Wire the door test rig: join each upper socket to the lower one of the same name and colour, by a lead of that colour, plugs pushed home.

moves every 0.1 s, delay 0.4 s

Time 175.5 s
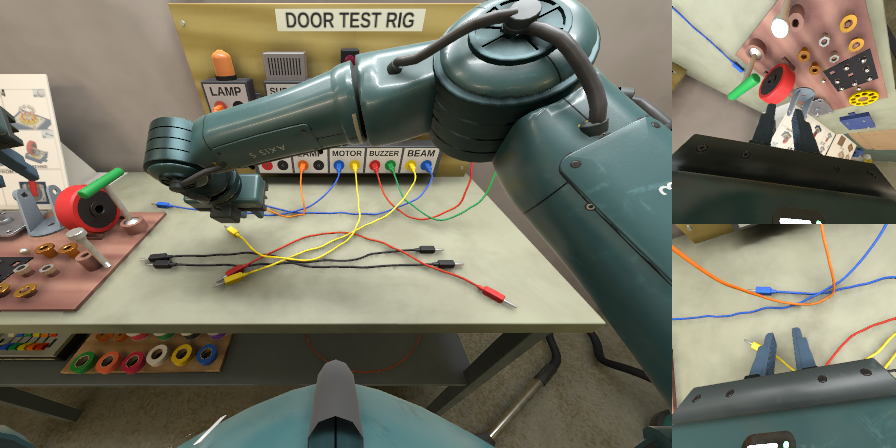C541 R457573341500582557600500501024e529510298 L382542324467582546419500441024e366532241 E500540

hold
hold
hold
R496500498500493500500
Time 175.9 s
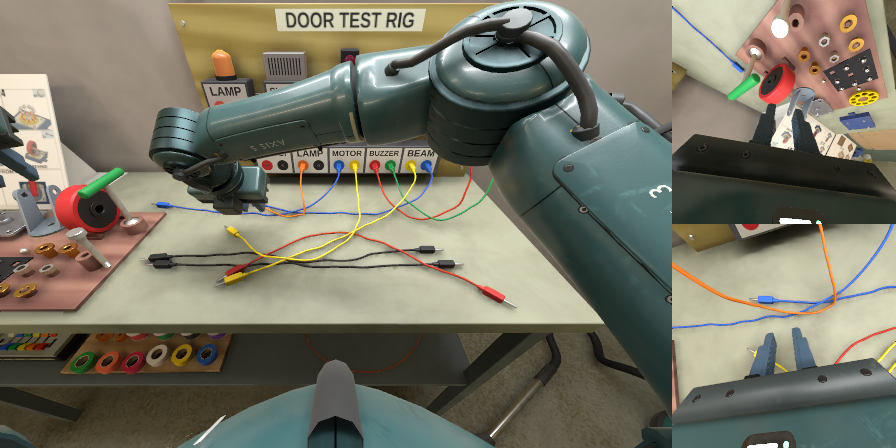C541 R457572345500582557600500501024e529510298 L382542324467582546419500441024e366532241 E500540

R491500497500486500500
R489500496500483500500
R489500496500483500500
R490500496500482500500
R490500496500482500500
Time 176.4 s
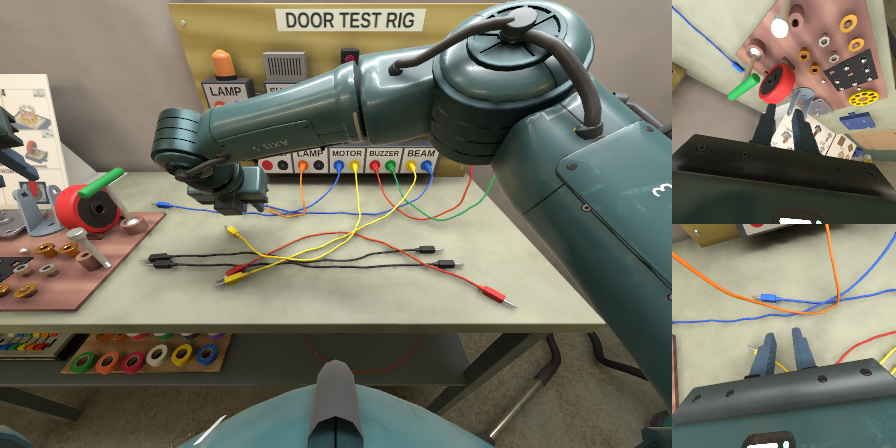C541 R456572345496582557600500508024e529510298 L382542324467582546419500441024e366532241 E500540

R490500496500483500500
R489500496500483500500
R490501496500482500500
R490501496499483500500
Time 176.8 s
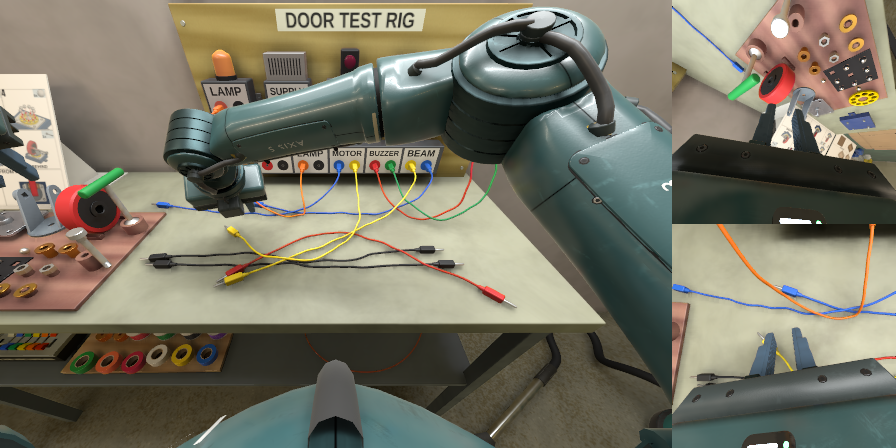C541 R451572343481582554594500533024e533511300 L382542324467582546419500441024e366532241 E500540

R490500496499488500500
R491500496500493500500
R495500497
hold
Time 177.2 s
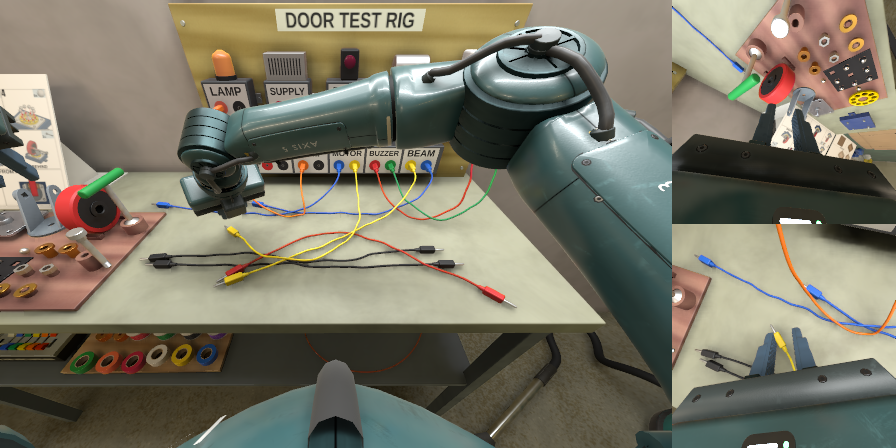C541 R447572341469582549584499554024e537513302 L382542324467582546419500441024e366532241 E500540

hold
hold
hold
hold
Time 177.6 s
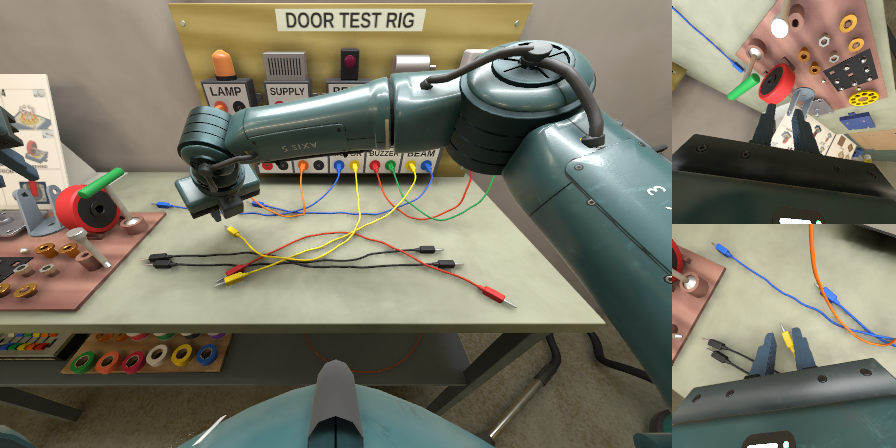C541 R444572340463582544577500564024e537515303 L382542324467582546419500441024e366532241 E500540

hold
R500500501
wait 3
R500508501
R499516502500499500500
R499520502
R500520502
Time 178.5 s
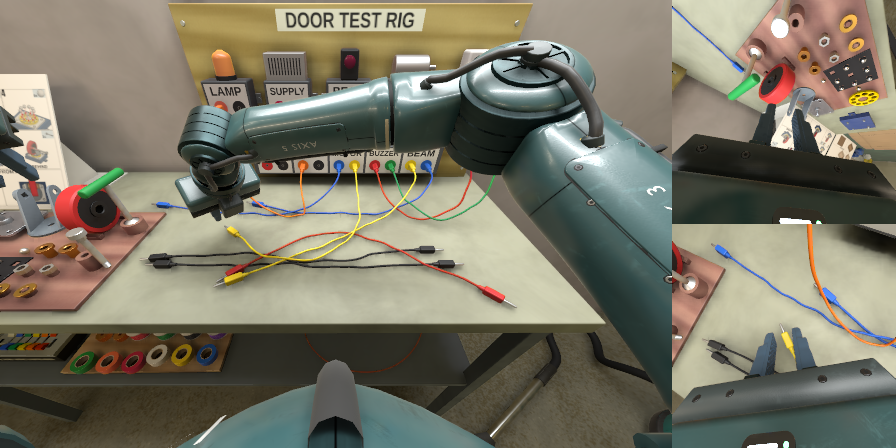C541 R444572340463582544577500564024e537515303 L382542324467582546419500441024e366532241 E500540

R500519500
R500515500500499500500
R500511500
R500507500
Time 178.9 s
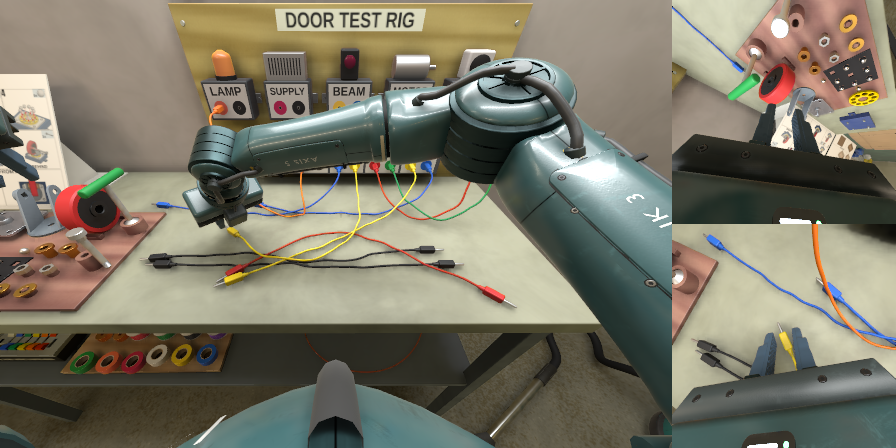C541 R444578341463582544576500565024e536518304 L382542324467582546419500441024e366532241 E500540

R500503500
hold
hold
R500503500500500500476
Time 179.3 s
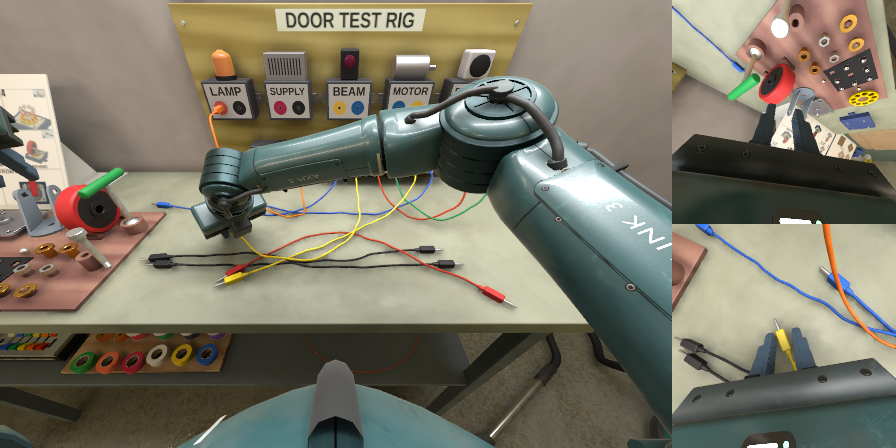C541 R443585341462582543576500566024e536521305 L382542324467582546419500441024e366532241 E500540

hold
hold
hold
hold
hold
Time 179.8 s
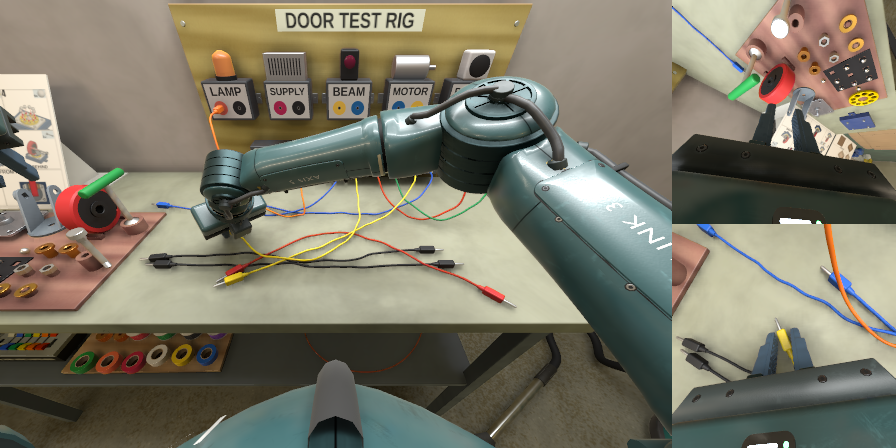C541 R443585341462581543575501566015e536521305 L382542324467582546419500441024e366532241 E500540

R503492500500501499500 L506502499500498500500
R505480498500502499500 L514504498500495500500
R508464497500504500500 L522506496500491500500
R513455496500506500500 L528508494500487500500
R517451497500507500500 L531509493500486500500
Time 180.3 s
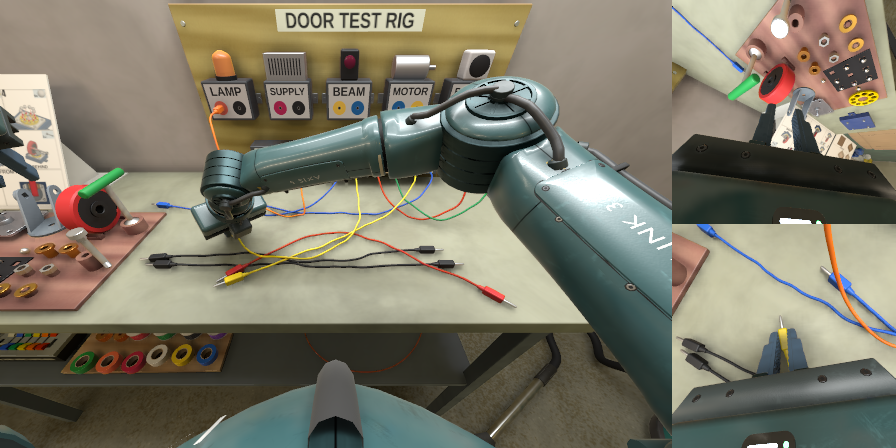C541 R443584341462582543576500565011e536521305 L382542324467582546419500441024e366532241 E500540

R520451498499508500500e514471489 L531509493500486500500
R523453499499508500500 L531510493500486500500
R527456501500507500500 L531510494500486500500
R534462506500508500500 L532509494500485500500
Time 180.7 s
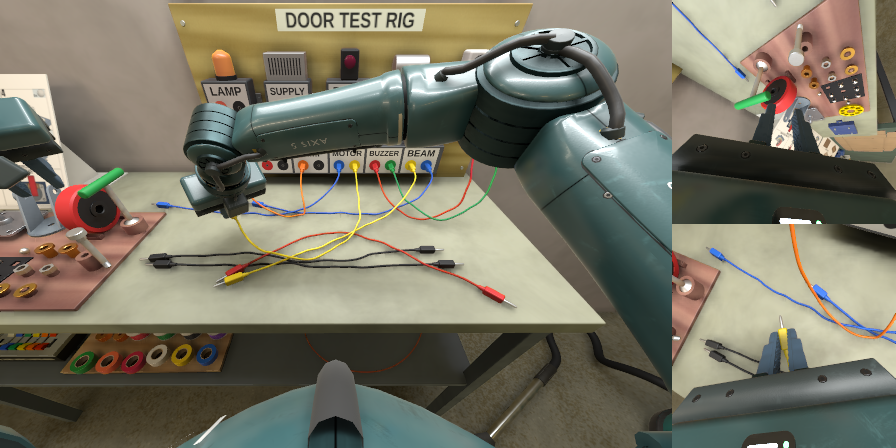C541 R448568339465582546580500560011e540513303 L393545322460582541429500429024e368526245 E500540

R539468510500508500500 L532509494500485500500
R543475513500508500500 L532510494500486500500e524472524
R546481515500508500500 L531510493500486499500e527471522
R548486517500508499500 L531509493500485499500e528478524
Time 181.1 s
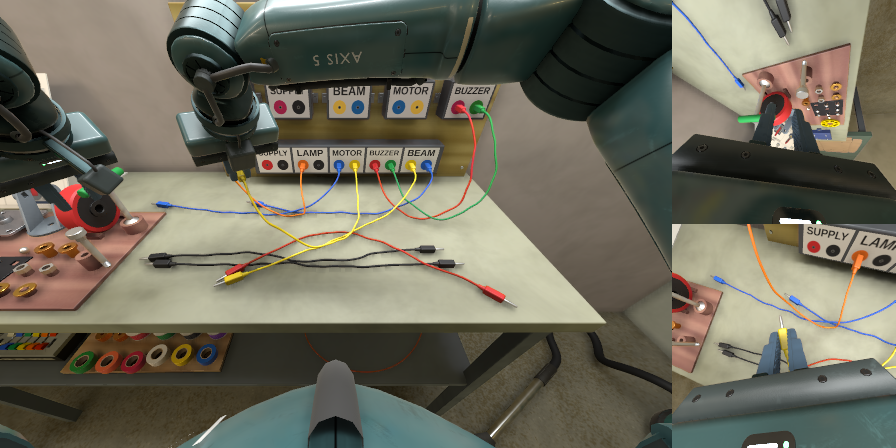C541 R459548340471582550586500550011e547502299 L406549320452582531446500416024e373516255 E500540

R548489518500508499500 L531510494500485500500e529483525
R548493519500508500500 L531510494500486500500e533479521
R549493519500507500500 L532509493500486499500e534479518
R550494519500508500500 L532508493500486499500
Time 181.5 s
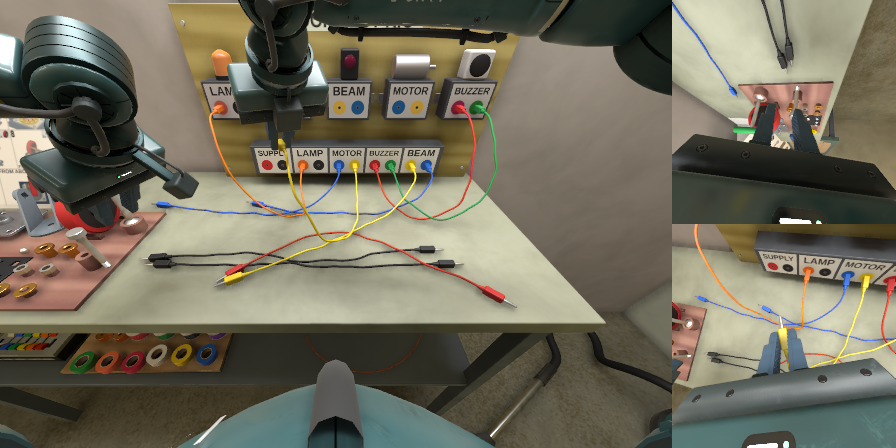C541 R478538346477582553592501539011e561497296 L420553317446582520466500406024e383505266 E500540

R548495519500508500500 L531510494500486500500
R548494519500508500500 L531510494500485500500
R549494519500508500500 L531510494500485500500
R549495519500508500500e521503492 L529511494500486500500
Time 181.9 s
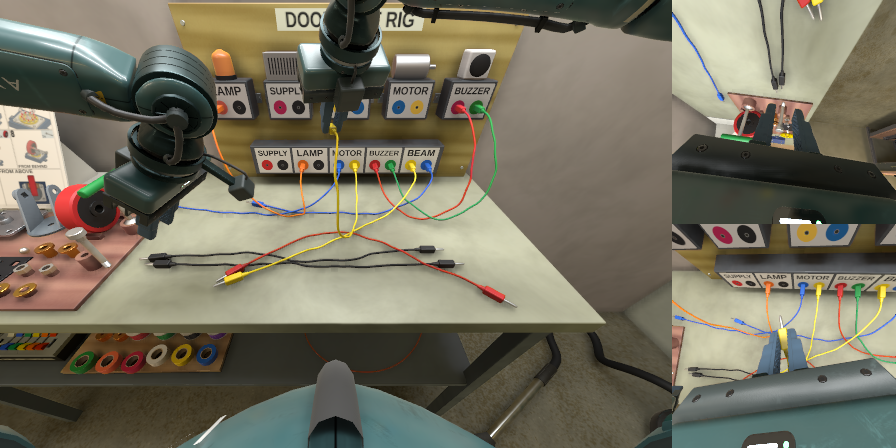C541 R500534354483582555596500529011e575497294 L434557314443582508487500401024e398496276 E500540

R548495520500508500500 L526513495500488500500
R545495520500507500500 L519515496500490499500
R540498521500507500500 L512516497500492499500e512504508
R533501522501506499500 L505513499500495500500
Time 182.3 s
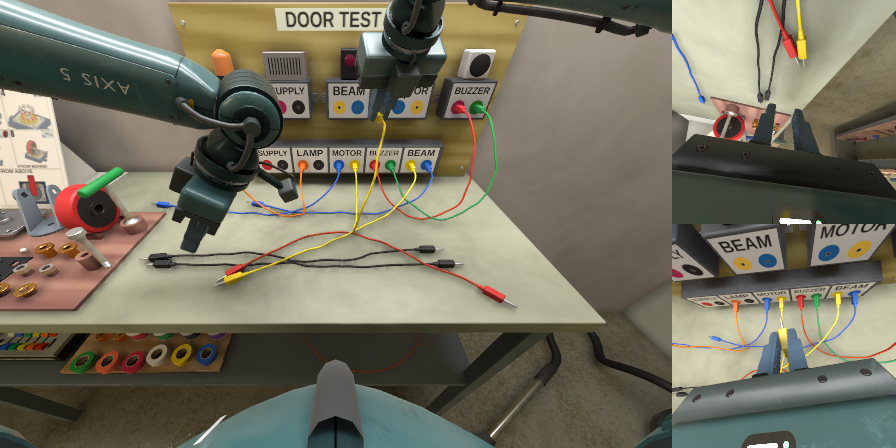C541 R521532363490582557599500517011e587500291 L448562311442582495509500400024e412494285 E500540

R526504521501505499500 L501509500500498500500
R515508520500504500500 L500505500
R506509519500503500500
R501508514
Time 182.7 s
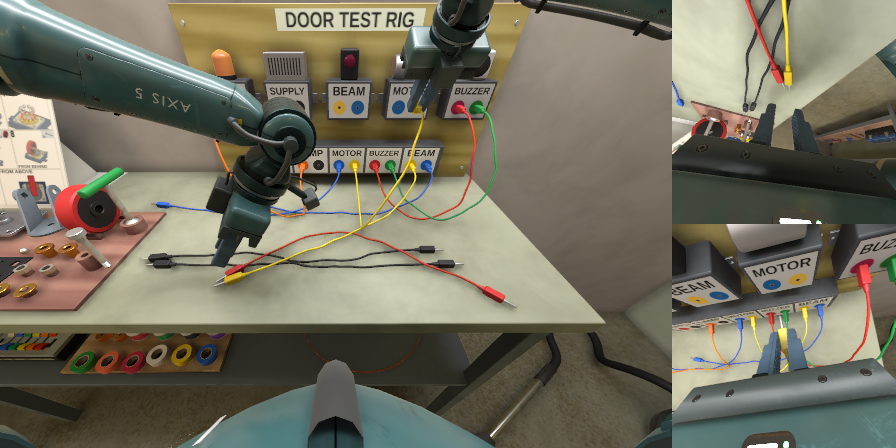C541 R540531372496582557600501506011e594502289 L455568309444582487523500403024e420496291 E500540

R500505509
R500502505
R500501502
hold
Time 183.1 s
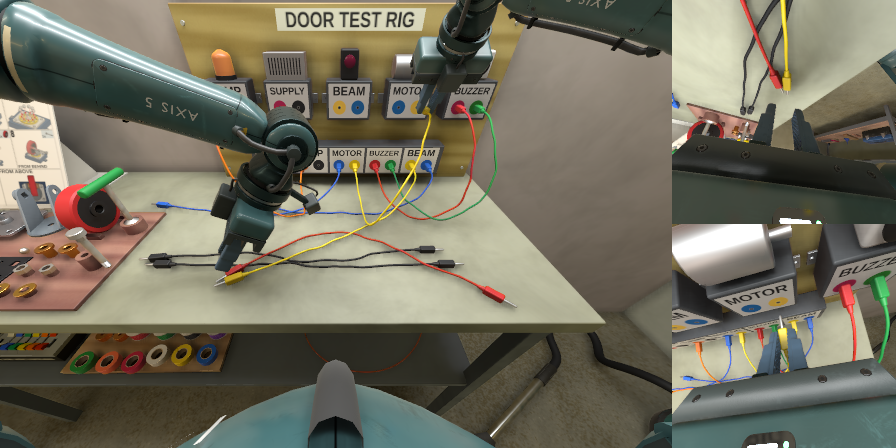C541 R546534380500582558600500501011e593505291 L456570309444582486524500403024e421497292 E500540

hold
hold
hold
hold
R500500503 L506506503500496500490
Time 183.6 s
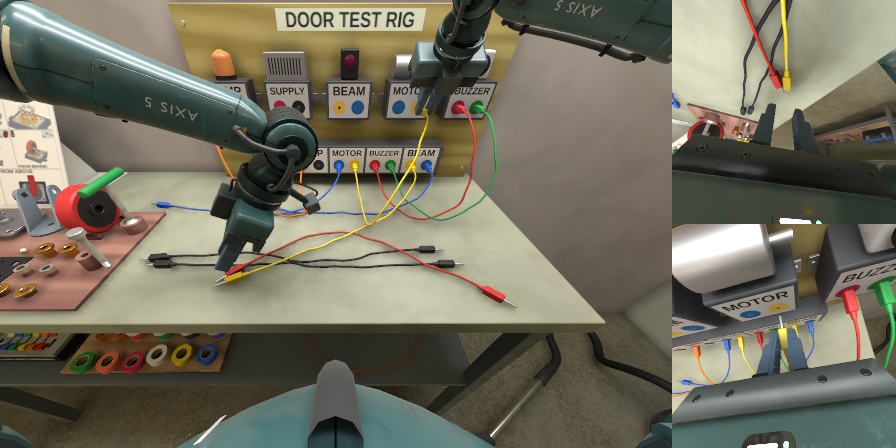C541 R546535382500582558600500501011e592506292 L456570310444582486524500403024e421497292 E500540

R500501507 L511512506500492500500
R500502508 L514517507500489500500
R500500508 L513520506500489500500
R499499509 L509519504500492500500
R499500510 L504516502500495500500
R500501507 L501512501500497500500
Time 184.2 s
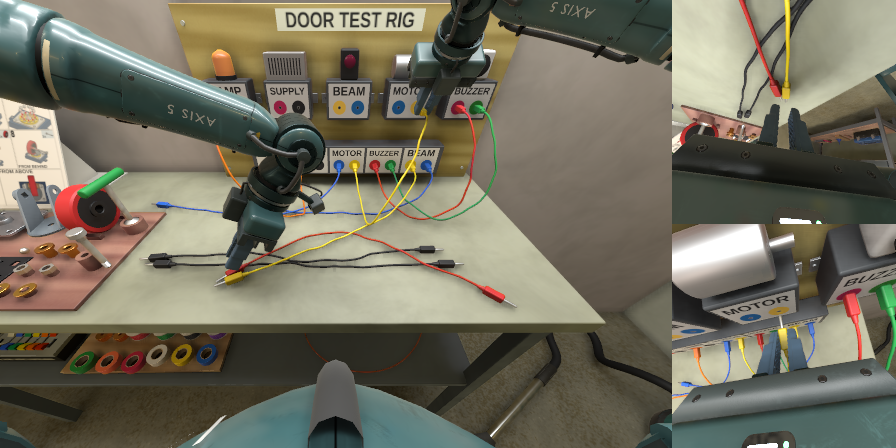C541 R546536384500582558600500501011e591506293 L459573311446582482532500405014e424498294 E500540

L500509500
R500501503501499500500
hold
hold
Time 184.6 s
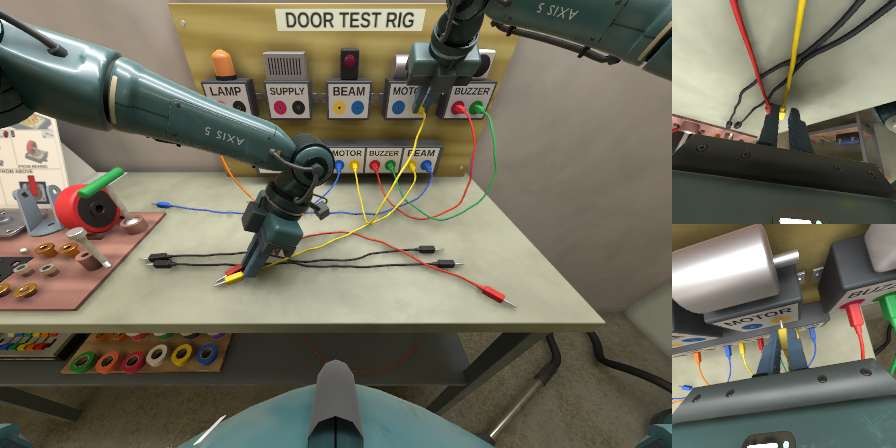C541 R546535387500582557600500501011e588507295 L462581313448582476542500409014e428504299 E500540

L500501501500500500486
hold
hold
hold
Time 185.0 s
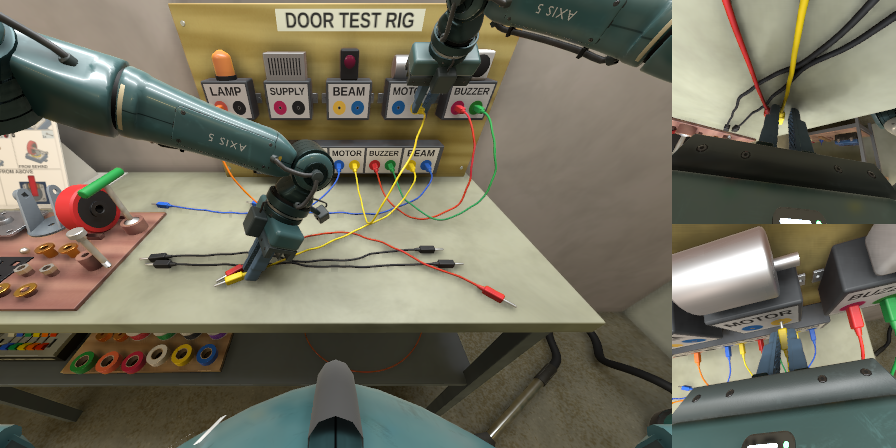C541 R546535388499582557600500501011e588507296 L462582313448582476543500410014e428505300 E500540

hold
hold
hold
hold
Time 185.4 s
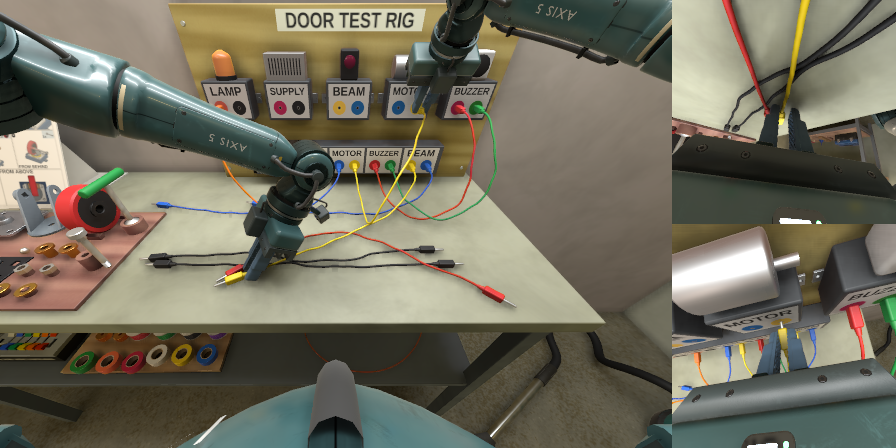C541 R546535388499582557600500501011e588507296 L462583313448582476543500410013e429505300 E500540

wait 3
L499501500
hold
hold
R500501507501500500500 L501499498
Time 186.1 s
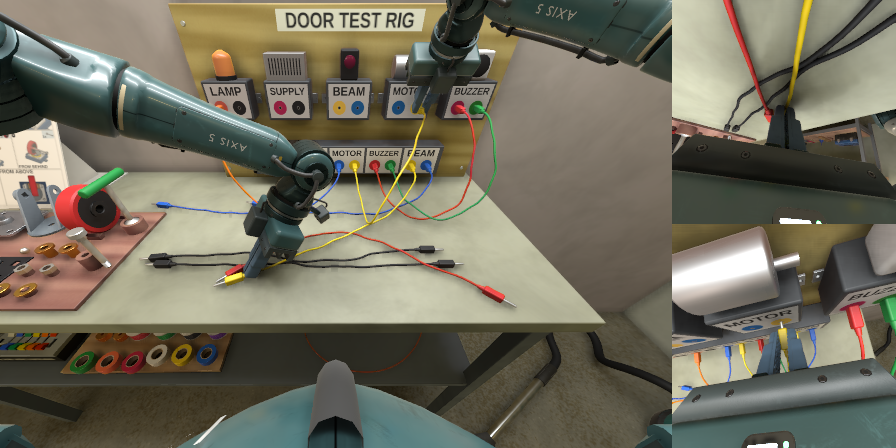C541 R546535388499582557600500501011e588507296 L462582313448582476543500410002e429505300 E500540

R500502511502500500500 L503497494
R500502512504500500500 L505498491
R500503513507499500500 L505500491
R500503514 L504502494
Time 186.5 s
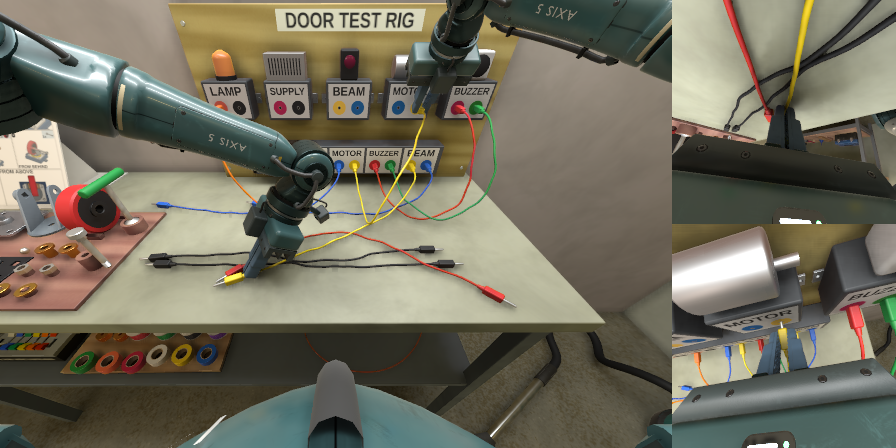C541 R546535388499582558600500501011e588507296 L462582313448582476543500410002e428505300 E500540

R501503513 L503503496500500499522
R500502511499500500500 L502503499
R500502512495500500500 L501501501
R500502513 L499494501499501500500e501493496
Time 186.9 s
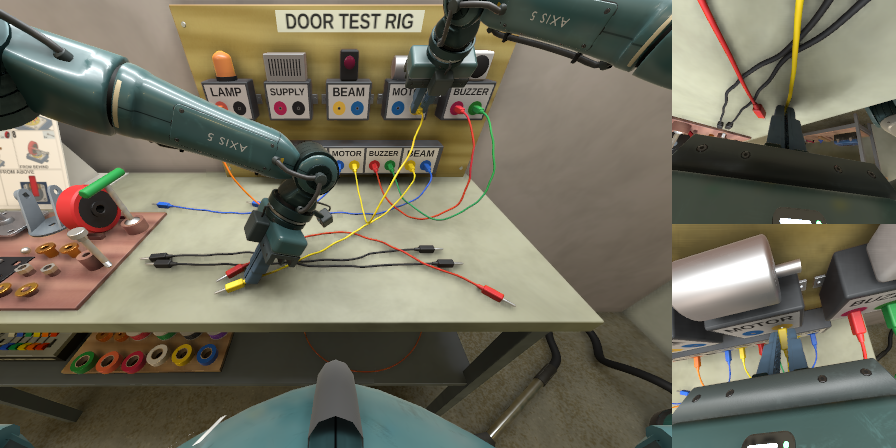C541 R546536390499579561600500502011e587508297 L464582309448582476543500410002e429504300 E500540

R500503514 L497487501499503500500
R500504515505500501500 L494482500500508500500
R500504516508500501500 L491481499500512500500
L490484499499510500500
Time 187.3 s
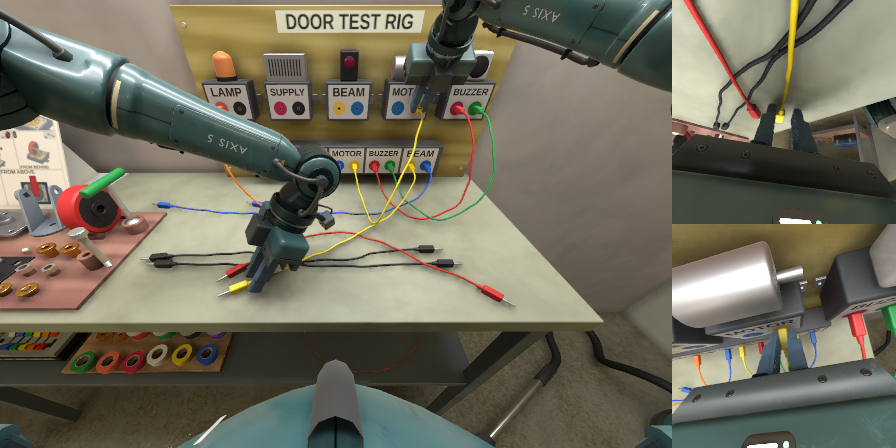C541 R546536391500583555600500501012e584508298 L465582308448582476542500409024e429504300 E500540

L491489499499507500500
R500504516 L492493500
L495496501
L497499502
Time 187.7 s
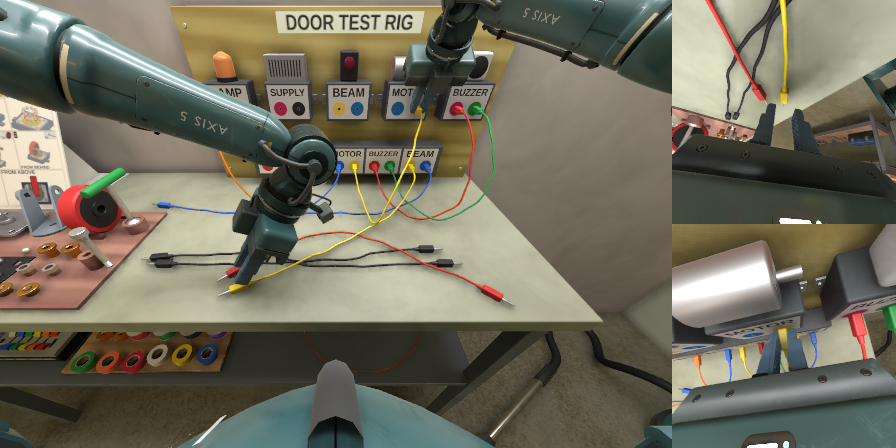C540 R546536391499582558600500501011e584508299 L462573307446582483530501405024e427499296 E500540

hold
hold
hold
hold
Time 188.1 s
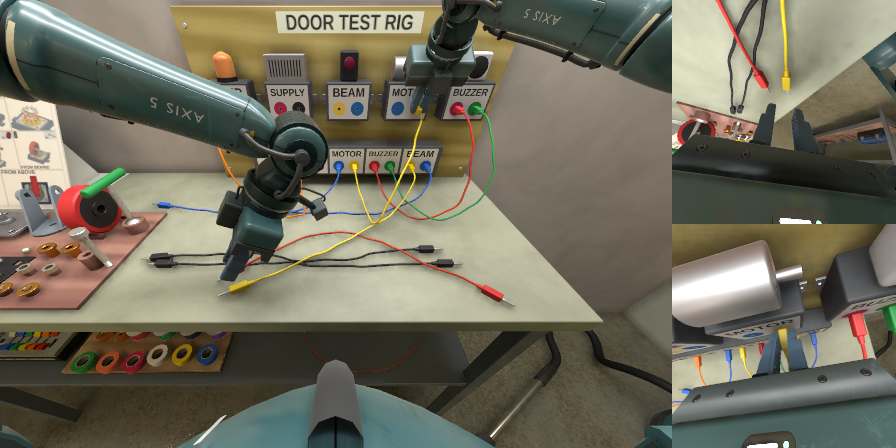C540 R546536391499582558600500501011e585508298 L459570305445582485526501404024e423496293 E500540

hold
L500502504
L500503505
L500503506
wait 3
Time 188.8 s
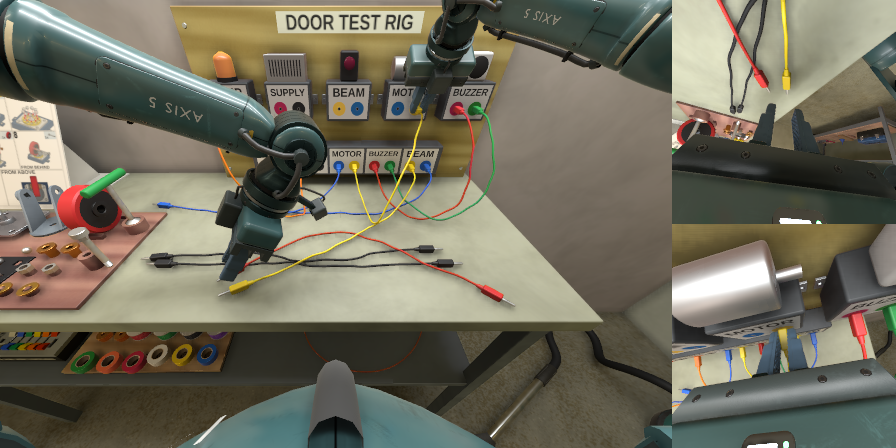C540 R546536391499582558600500501011e585508298 L459570306445582485527500404024e423496293 E500540

L502509505499502500500
L504517506
L504521506499502500500
L503522506500503500500
L502521505
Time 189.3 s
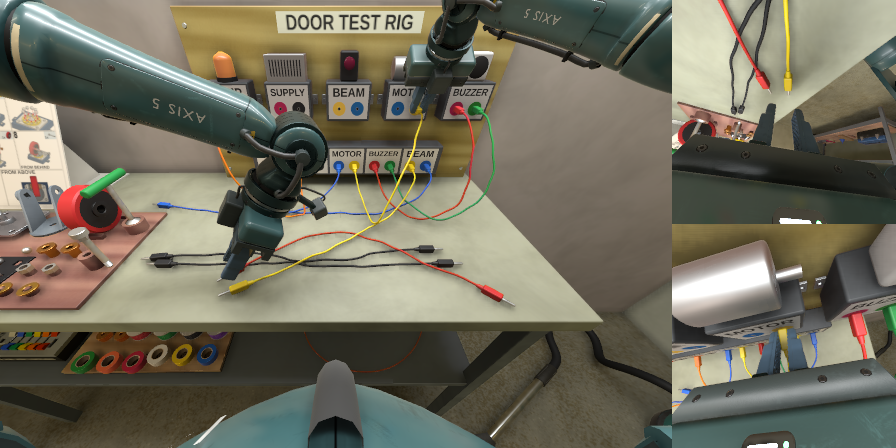C540 R546536391499582558600500501011e585508298 L459570306445582485527500404024e423497294 E500540

L501517503
L500513503
L499509503
L500505503499501500500
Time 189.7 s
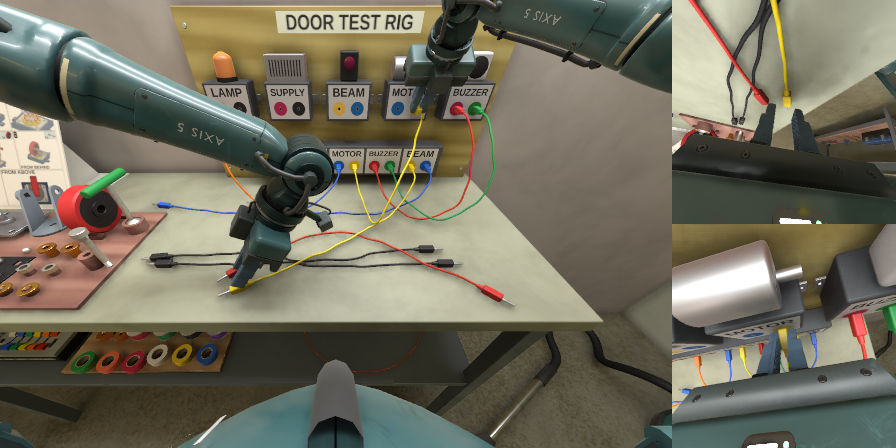C540 R546536391499582558600500501011e585508298 L461578308444582487523500403024e426501297 E500540

hold
L500503503500500500476
hold
hold
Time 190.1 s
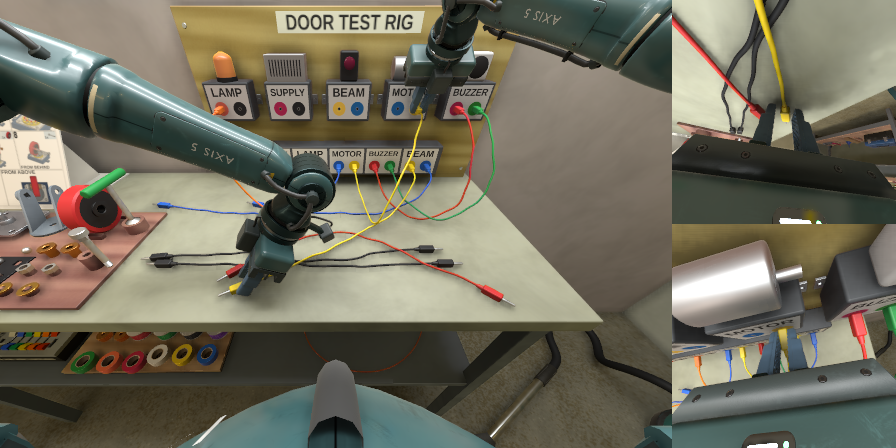C540 R546536391499582558600500501011e585508298 L461583308444582488522501403024e427503299 E500540

L499503503499500499500
hold
hold
hold
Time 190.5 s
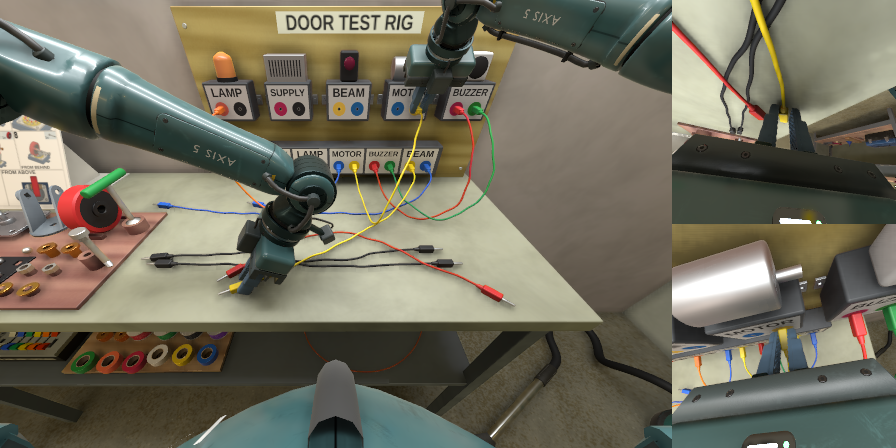C540 R546536391499582558600500501011e585508299 L461583308444582488522501402012e427503299 E500540

hold
L499503503499500500513
hold
hold
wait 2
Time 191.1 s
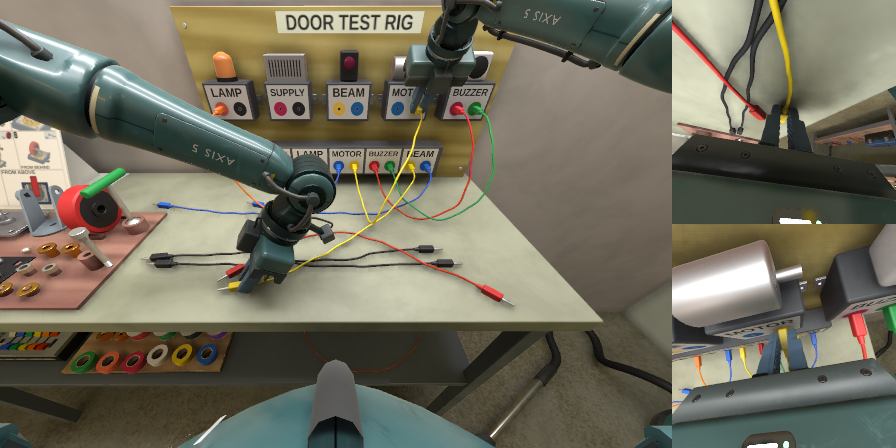C540 R546536391499582558600500501011e585508298 L461583308444582488522500402011e427503299 E500540

hold
hold
L496502504e499496497
L494502504e496496497
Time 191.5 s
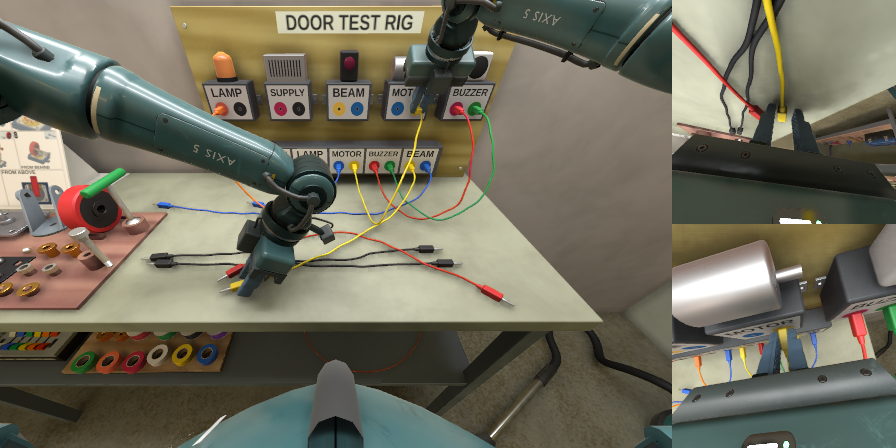C540 R546536391499582558600500501011e585508298 L461583308444582488522500402024e427503299 E500540

L494504503
L495506503500500500500
L496506502500500500476
hold
L496506503
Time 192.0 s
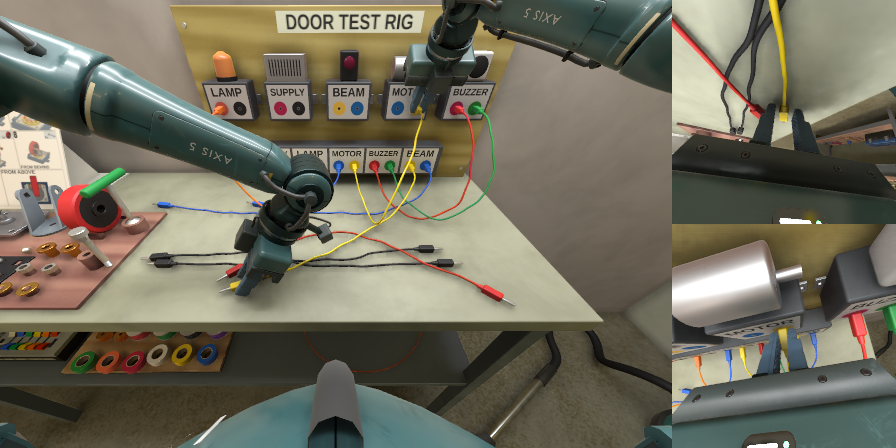C540 R546536391499582558600500501011e585508298 L460583308444582488522500402024e427502299 E500540

hold
hold
hold
hold
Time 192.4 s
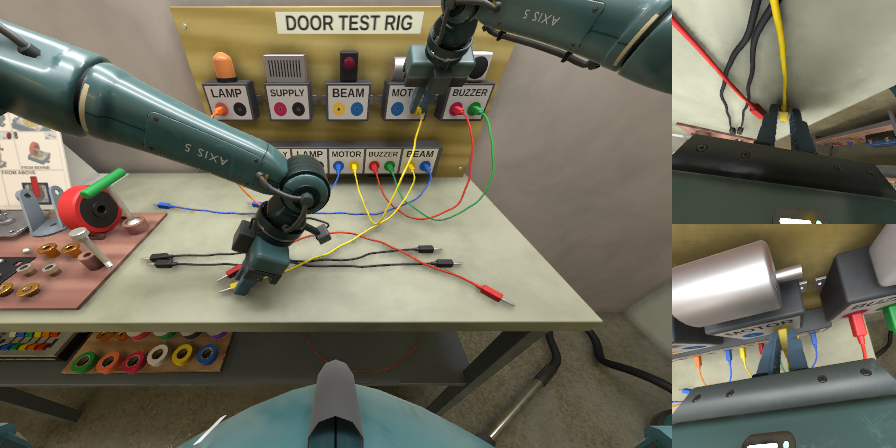C540 R546536391499582558600500501011e585508299 L459583308444582488522501402018e426502299 E500540

R500502509502500500500 L499496504500501500500
R500500502500500500513 L501485506500503500500
R500500501 L505473508501509500500
R500500501 L509467511502514501500
L511466514504517501500
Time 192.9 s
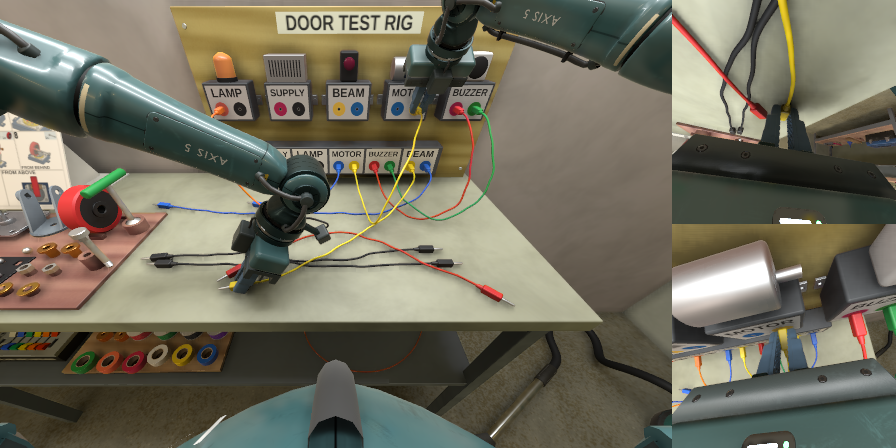C540 R546536391499582558600500501011e585508299 L459583308444582488522501402011e426502299 E500540

R501498498 L511467516504518500500
R500492493 L510468518503518500500e502486488
R501485486500502500500e505488491 L510469518503517500500e501487489
R504486476500508500500 L511469518504517499500e499489490
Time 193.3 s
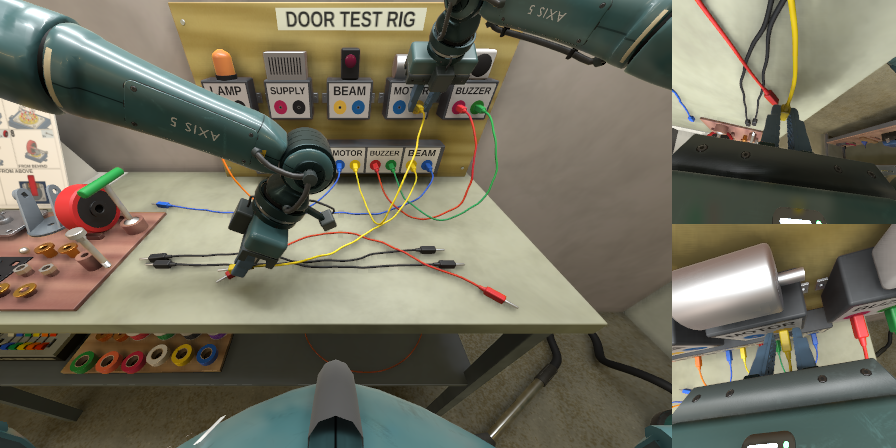C541 R546536390499582557600500501024e586508297 L461573310443582496509502400011e426497294 E500540

R507492467500514500500 L512469519504518499500
R509500466500517500500 L512470519503518499500
R510504468500518500500 L512470519503517499500
R510508469499519500500 L512472521504517498500
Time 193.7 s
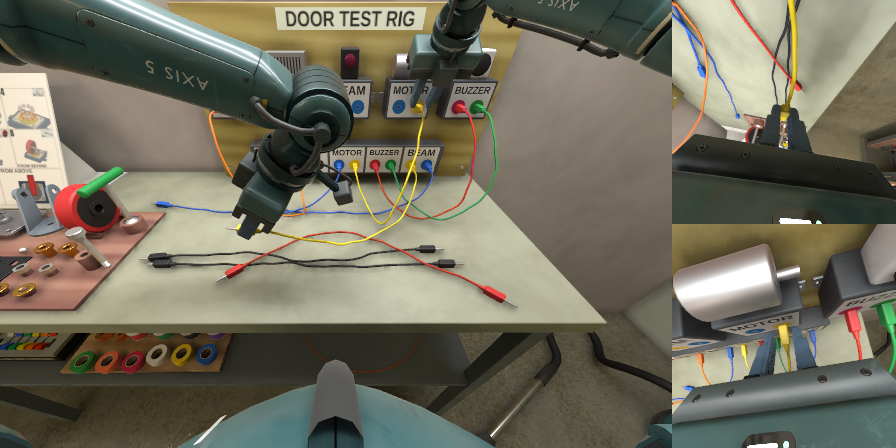C541 R546532387500582558600500500024e587505295 L466559317444582516483507402011e427491289 E500540

R510509469499519500500 L513473522504518498500
R510509470499519500500 L514474523503518498500
R509510470500519500500 L515476525503518498500
R509510470500519500500 L516479527503517498500
